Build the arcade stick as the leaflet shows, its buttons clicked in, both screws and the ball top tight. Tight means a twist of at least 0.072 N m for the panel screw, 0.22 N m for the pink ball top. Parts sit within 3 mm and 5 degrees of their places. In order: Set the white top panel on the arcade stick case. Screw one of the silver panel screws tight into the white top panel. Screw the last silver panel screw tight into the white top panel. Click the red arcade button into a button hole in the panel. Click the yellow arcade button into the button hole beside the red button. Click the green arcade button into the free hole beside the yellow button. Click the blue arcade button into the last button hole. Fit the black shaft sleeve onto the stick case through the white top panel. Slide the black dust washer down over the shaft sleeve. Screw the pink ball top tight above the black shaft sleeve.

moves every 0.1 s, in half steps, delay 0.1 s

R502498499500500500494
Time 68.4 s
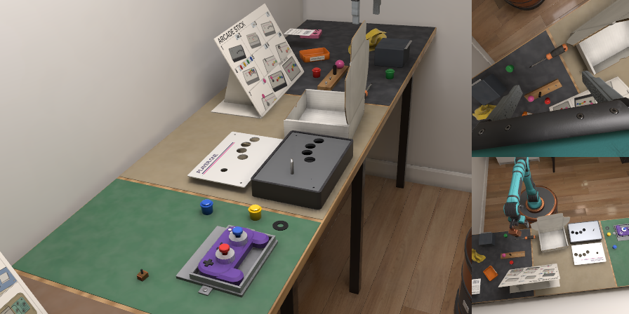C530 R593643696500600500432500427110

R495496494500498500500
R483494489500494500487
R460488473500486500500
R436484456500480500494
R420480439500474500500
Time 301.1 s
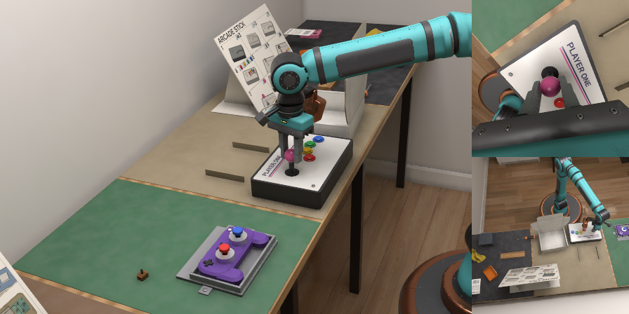C530 R520689560500600500443499582033

R502496501498562499500
hold
R502496501500504500500
hold
hold
hold
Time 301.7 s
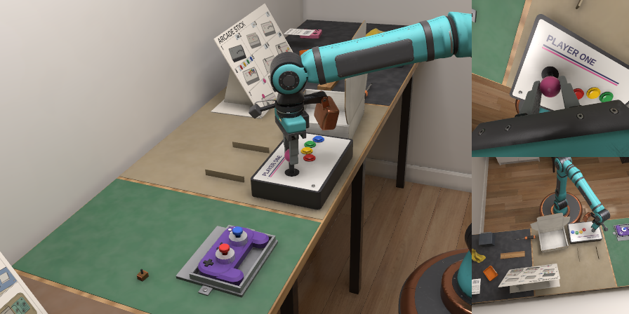C530 R520689560500600500478500598033

R502496499500500500510
R502496499500500500508
hold
R504498501
R504498501500476500500
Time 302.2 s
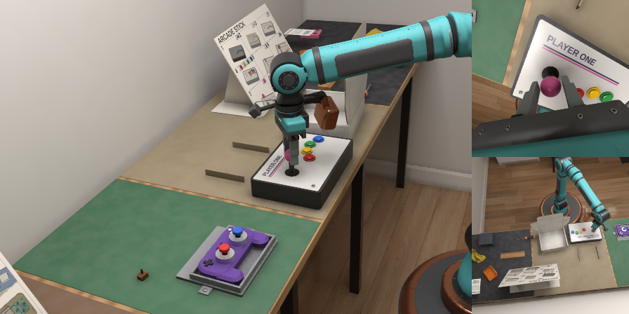C530 R520689560500600500478500598041

R504498501500432500500
R502498501500392500500
R502498501500374500500
R502498501500370500500
R502496499500370500500
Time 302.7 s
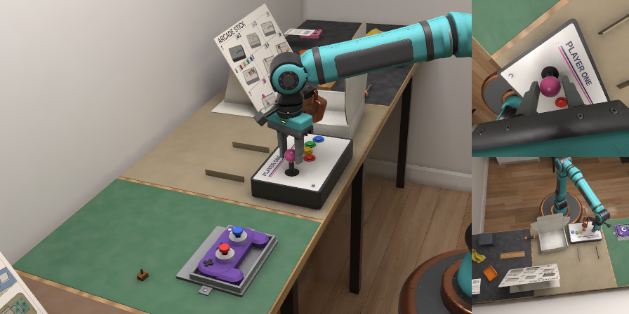C530 R520689561500600500417500556041

R502496499500368500500
R502496499500370500500
R504498501499370502500
R504498501499370502500
R504498501500368500500
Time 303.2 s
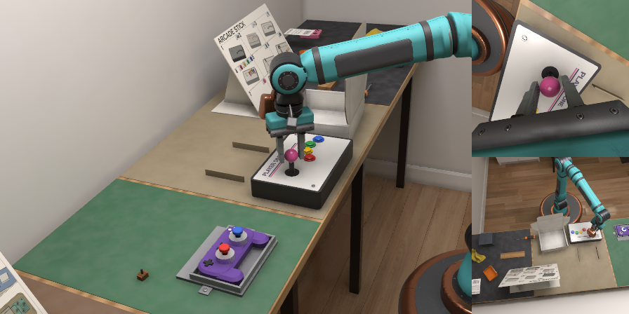C530 R520689560500600500409500458041

R502498501500370500500
R502498501500370500500
R502496501500370500500
R504496499500370500500
R502496499498370499500
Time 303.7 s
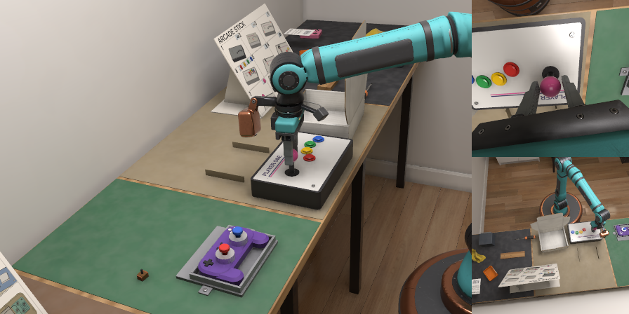C530 R520689560500600501489501401041

R502498501498370499500
R502498501498370499500
R504498501500370500500
R504496501500368500500
R502496501500368500500
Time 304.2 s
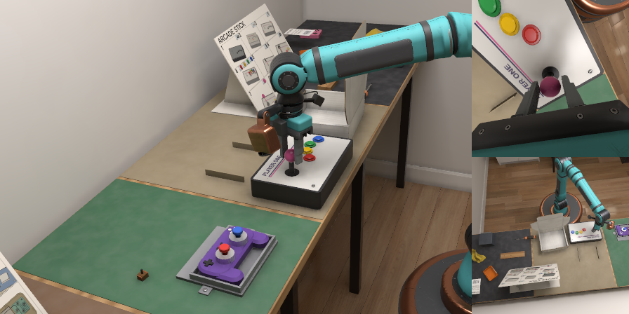C530 R520689560500600501579500439041

R502498501500370500500
R502498499498370499500
R504498499498370499500
R502498501500370500500
R502498501500370500500
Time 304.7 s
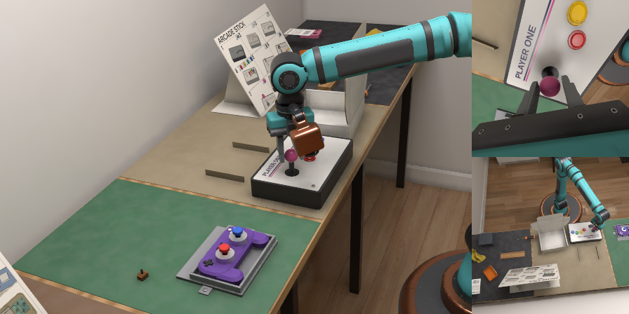C530 R520689560500600500593500537041

R502496501500370500500
R502496499500370500500
R502498501500394500500
R502498501500438500500
hold
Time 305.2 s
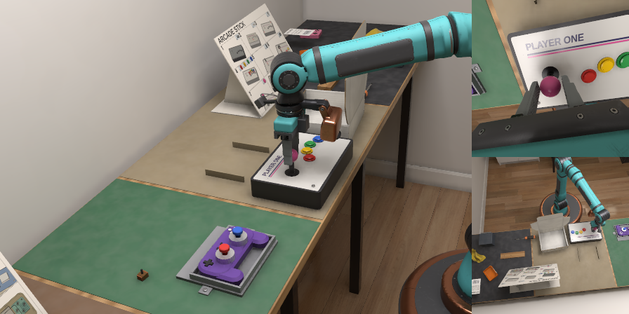C530 R520689560500600500531500595041

hold
R504496499502500501488
hold
hold
hold
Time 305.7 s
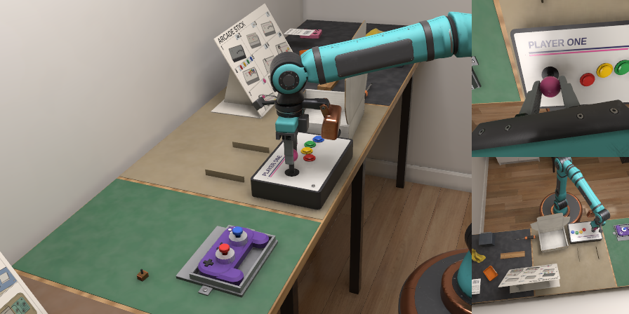C530 R520689560500600500530500596032

R504498501500524500500
R504498501500568500500
R504498501500608500500
R504498499500628500500
R502498499500632500500
R502498499500632500500
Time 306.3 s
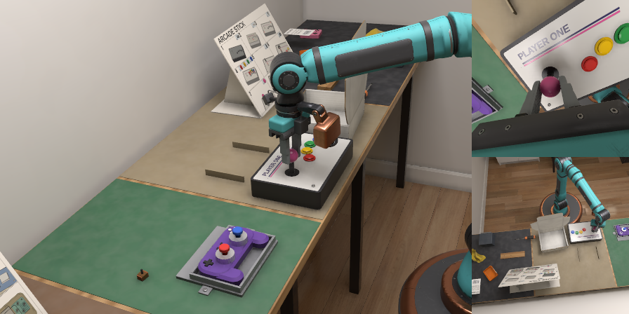C530 R520689560500600500581500559032

R502498499500632500500
R502498501500632500500
R504498501500632500500
R502498501500630500500
R502498499500630500500
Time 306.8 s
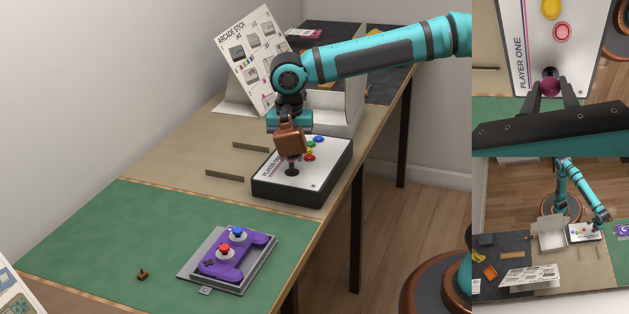C530 R520689560500600500592500460032

R502498499500630500500
R502498499500630500500
R502498501500630500500
R502498501500630500500
R502498501500632500500
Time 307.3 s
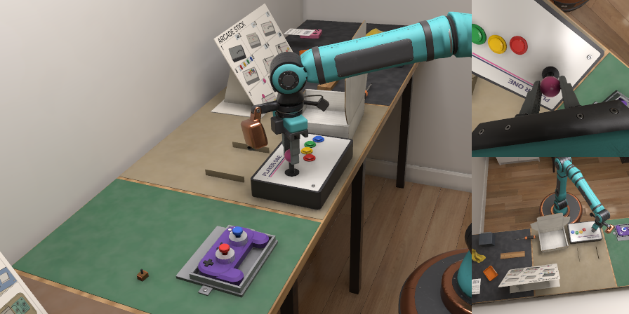C530 R520689560500600500513500401032

R502498501502632501500
R502498501502630501500
R502498501502630501500
R502498501502630501500
R502498501500632500500
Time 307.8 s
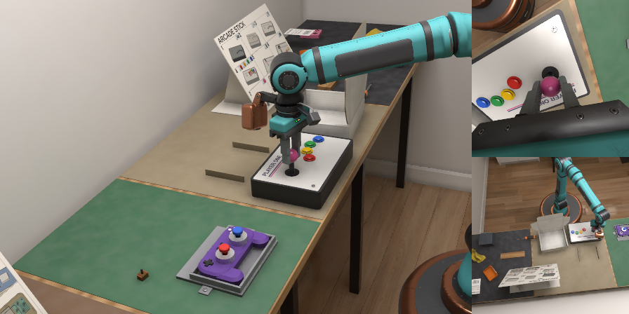C530 R520689560500600500422500438032

R502498501500630500500
R502498501500630500500
R504498501500630500500
R504498501500630500500
R504498501500630500500
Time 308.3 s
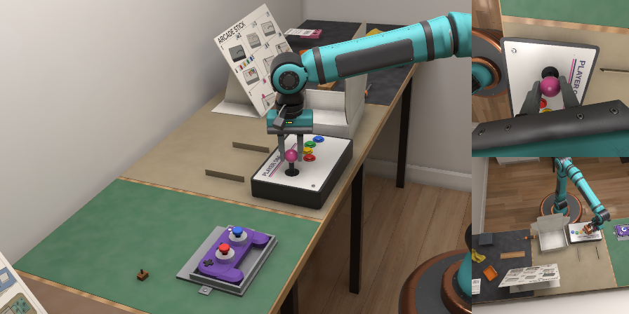C530 R520689560500600500406500535032

R504498501500630500500
R504498501500632500500
R504498501500606500500
R504498501500562500500
hold
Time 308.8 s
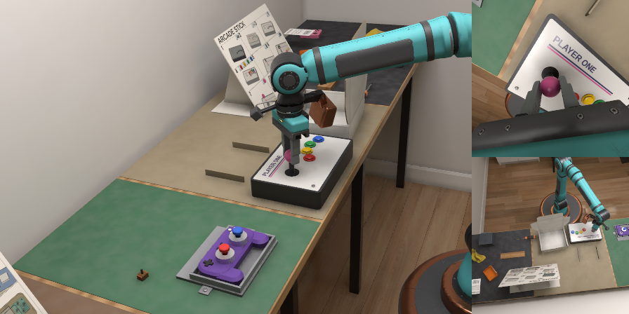C530 R520690560500600500473500596032

R504498501500504500500
hold
hold
R504498501500500500510
R504498501500500500509
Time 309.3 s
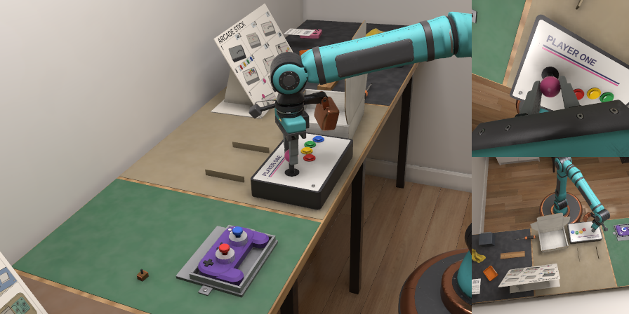C530 R520690560500600500478500598034

hold
R502496499
R502496499500474500500
R502496499500430500500
R502498501500392500500
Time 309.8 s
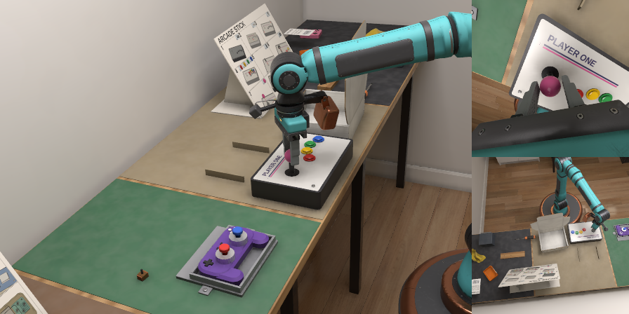C530 R520689560500600500463500593041

R502498501500374500500
R502498501500370500500
R502496499500370500500
R504496499500370500500
R504498499499370502500
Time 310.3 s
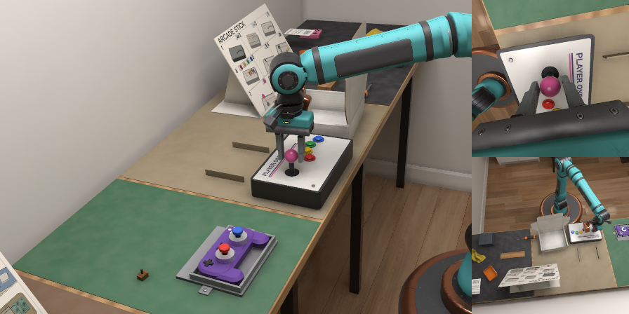C530 R520689560501600500402501519041

R504498501499368502500
R502498501499370502500
R502496501502370501500
R502498501500370500500
R502496501499370502500
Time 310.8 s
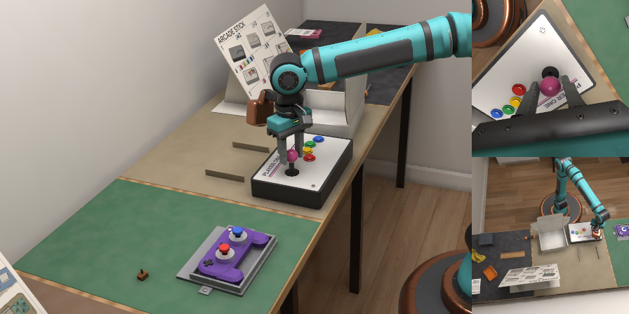C530 R520689560501600500433501425041

R502498501499370502500
R504496499499370502500
R504498499500370500500
R502498501500370500500
R502498501500370500500
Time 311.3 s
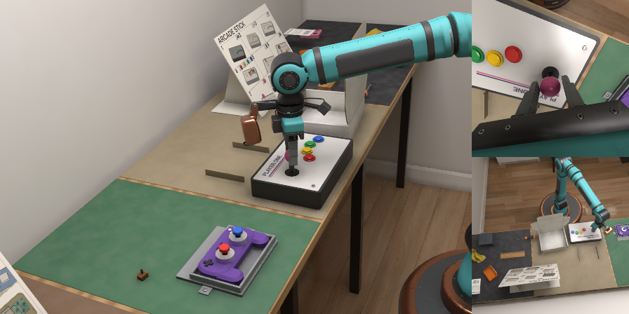C530 R520690560500600500529500404041

R502498501500368500500
R504496501500368500500
R502498501500370500500
R502496501500370500500
R502498499501370498500
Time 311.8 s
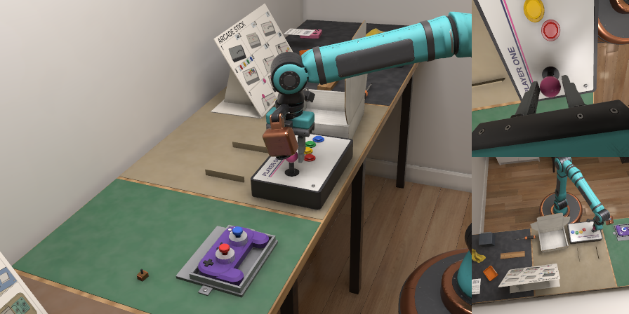C530 R520689560499600500597501476041

R504498499501370498500
R502498499501370498500
R502496501500370500500
R502496501500370500500
R504498501500370500500
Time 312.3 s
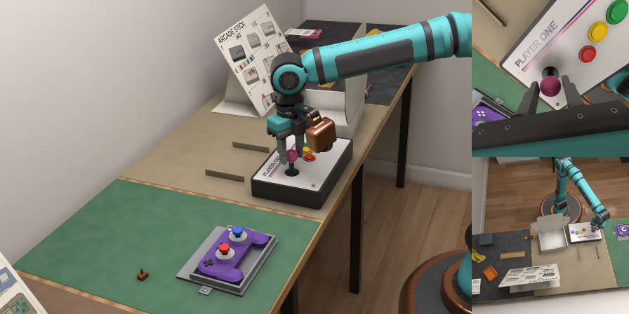C530 R520689560500600500571500571041

R504498501500394500500
R502498501500438500500
hold
hold
R502498499500500500488
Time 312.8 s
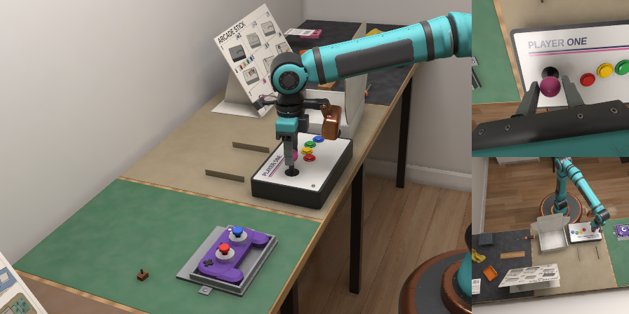C530 R520690561500600500530500595041

hold
hold
hold
R504496501500524500496
R504498501500568500500
R504498501500608500500
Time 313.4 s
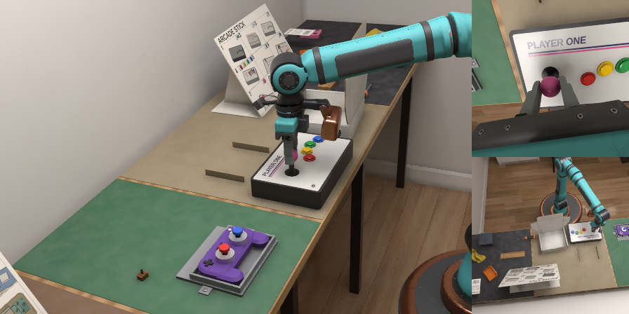C530 R520690560500600500544500590032

R504498501500628500500
R502498499500630500500
R502498499500630500500
R502498499500630500500
R502498501500632500500
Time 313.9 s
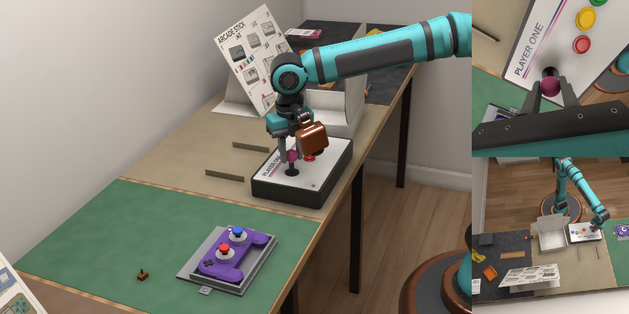C530 R520690560500600500599500510032

R504498501500632500500
R504498501500630500500
R502498501500630500500
R502496499500630500500
R502496499500630500500
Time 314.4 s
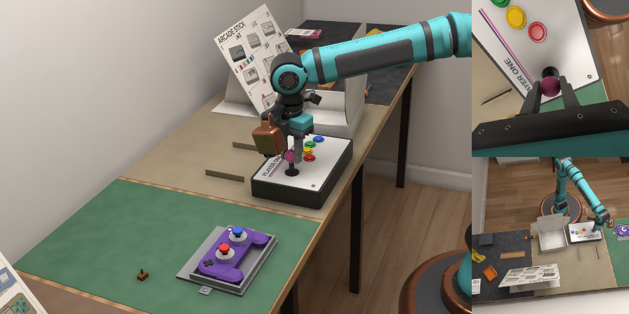C530 R520690560500600500560500420032

R502496499500630500500
R502496501500630500500
R502496501500632500500
R502496501500632500500
R502496501500630500500
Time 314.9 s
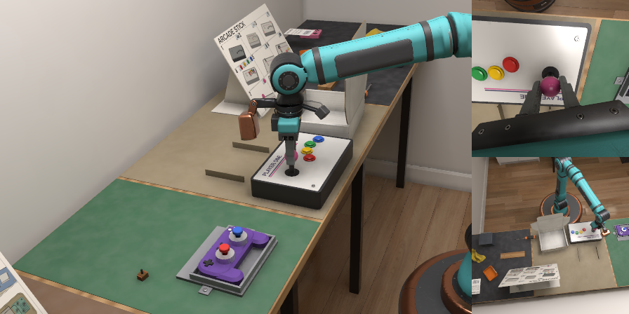C530 R520690560500600500462500407032

R502496501500630500500
R502496501500630500500
R502496501500632500500
R502496501500630500500
R502496501500630500500
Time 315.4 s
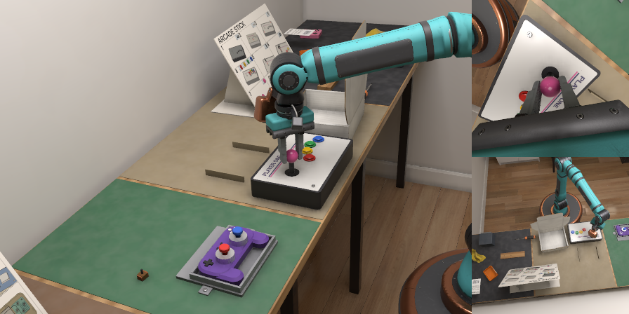C530 R520690560500600500401500484032

R502496501500630500500
R504496501500632500500
R504496501500630500500
R504496501500630500500
R504496501500630500500
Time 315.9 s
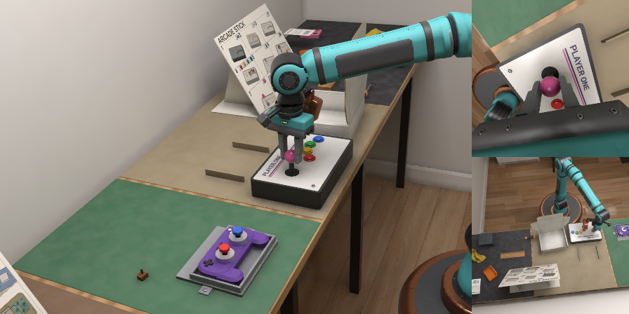C530 R520690560500600500435500576032

R504496501500606500500
R504496501500562500500
hold
R504496499500504500500
hold
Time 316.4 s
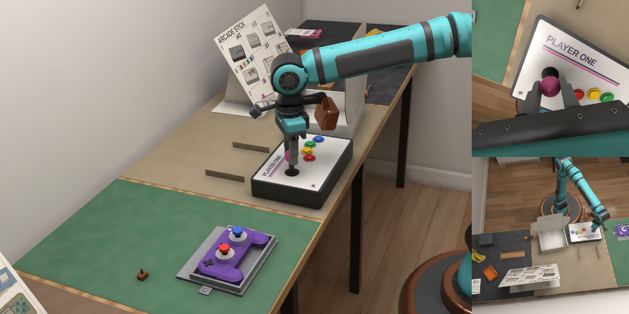C530 R520690560500600500478500598032

hold
R504496501500500500510
R504496501500500500509
hold
hold
R502498499500474500500
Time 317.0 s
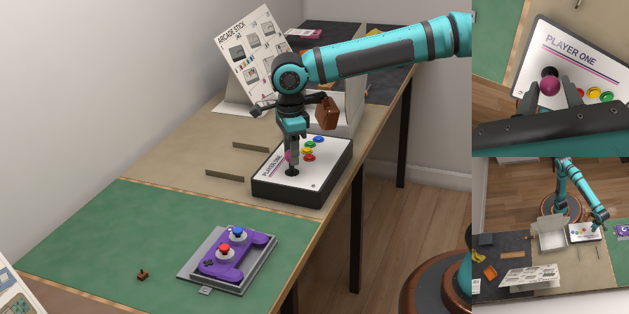C530 R520690561500600500479500598041

R502498499500430500500
R502498499500392500500
R502498501500374500500
R502498501500370500500
R502498501500368500500
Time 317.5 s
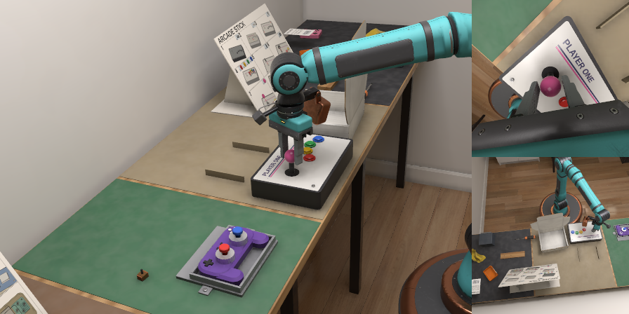C530 R520690560500600500424500565041

R502496501500368500500
R504496501500370500500
R504496499499370502500
R504498499499370502500
R502498499499370502500
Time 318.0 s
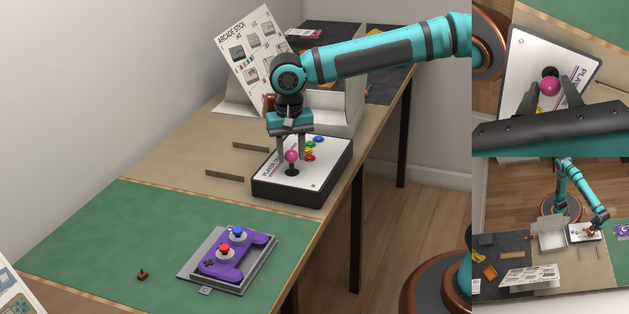C530 R520690560500600500405500468041

R502498501500370500500
R502498501500370500500
R502496501499370502500
R502496501499370502500
R504496501499370502500
